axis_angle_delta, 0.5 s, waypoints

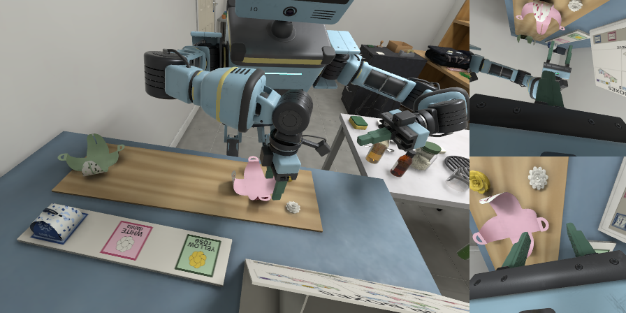R 554 -91 120, 0 -1 -100, 100 -1 0, 62. L 501 147 216, 0 -94 -34, 100 -1 1, 0. Base. Camera 923 -263 534, -75 14 -64, 12 99 7

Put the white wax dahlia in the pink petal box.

right position: -0.1 8.8 -5.3; rotation: 0.16 -0.11 0.98 1.1
left position: 0.0 0.0 0.1; gripper: 0.0
base: 0.0 0.0 0.0
